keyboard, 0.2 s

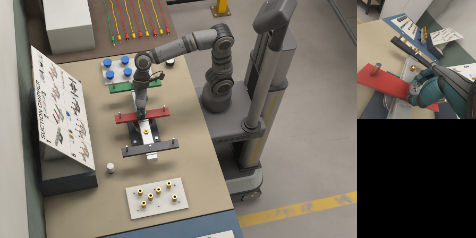R -74 1553 1100, 1 100 0, -13 0 -99, 23, tips 12 21 104, 20 57 105, 6 57 105. Base. Camera 2491, 4 82 57, 100 -5 0

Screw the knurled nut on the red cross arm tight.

> f1 e22 x15
